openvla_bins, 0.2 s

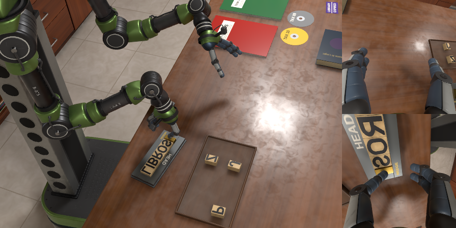R -30 61 1668, -11 54 83, -84 -50 21, 48, tips 0 -33 146, 12 32 146, -12 32 147. L 219 -193 1711, 65 73 21, -48 61 -63, 126, tips 0 75 145, 12 -74 147, -12 -74 147. Base. Camera 1359, -9 -64 -76

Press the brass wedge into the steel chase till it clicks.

128 131 132 128 128 128 97 128 128 128 128 128 128 128 128 128 128 128 128 128 128 128 255 128 128 128 128 128 128 128 128 128 128 128 128
